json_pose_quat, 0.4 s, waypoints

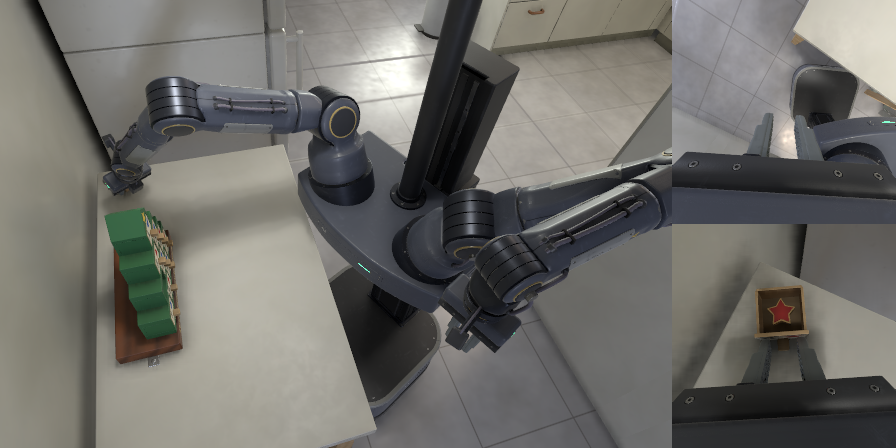R 438 -600 20, 4 -50 -87, -100 -8 0, 30. L 236 322 295, 0 0 -100, 0 -100 0, 25. Base. Camera 637 374 1012, -45 -40 -80, -73 68 7
{"right": {"position": [0.438, -0.600, 0.020], "rotation": [0.176, 0.709, -0.656, 0.188], "gripper": 0.030}, "left": {"position": [0.236, 0.322, 0.295], "rotation": [0.000, 1.000, 0.002, 0.002], "gripper": 0.025}, "base": [0.000, 0.000, 0.000]}

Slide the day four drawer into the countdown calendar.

{"right": {"position": [0.439, -0.599, 0.016], "rotation": [0.175, 0.710, -0.656, 0.189], "gripper": 0.007}}
